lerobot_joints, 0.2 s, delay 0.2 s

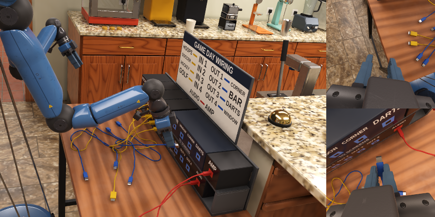R joints 9 16 102 -1 -94 11, 598 -298 974, 39 -8 -92, -33 -94 -6, 14. L joints 57 2 118 40 -112 -65, 383 440 992, 52 -29 -81, -46 -89 2, 34. Torso joints 738. Base. Camera 81 -1300 1662, 38 81 -44, 92 -36 14
{"right_j1.pos": 8.8, "right_j2.pos": 16.1, "right_j3.pos": 101.6, "right_j4.pos": -0.8, "right_j5.pos": -94.1, "right_j6.pos": 10.9, "right_grip.pos": 15, "left_j1.pos": 57.0, "left_j2.pos": 2.4, "left_j3.pos": 118.5, "left_j4.pos": 39.6, "left_j5.pos": -112.3, "left_j6.pos": -65.3, "left_grip.pos": 36, "t1.pos": 737.7, "forward.pos": 0.0, "left.pos": 0.0, "turn_left.pos": 0.0}

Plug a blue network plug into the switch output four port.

{"right_j1.pos": 10.6, "right_j2.pos": 20.4, "right_j3.pos": 91.0, "right_j4.pos": 3.1, "right_j5.pos": -87.9, "right_j6.pos": -6.5, "right_grip.pos": 0, "left_j1.pos": 57.0, "left_j2.pos": 2.4, "left_j3.pos": 118.5, "left_j4.pos": 39.6, "left_j5.pos": -112.3, "left_j6.pos": -65.3, "left_grip.pos": 36, "t1.pos": 737.7, "forward.pos": 0.1, "left.pos": 0.0, "turn_left.pos": 0.0}
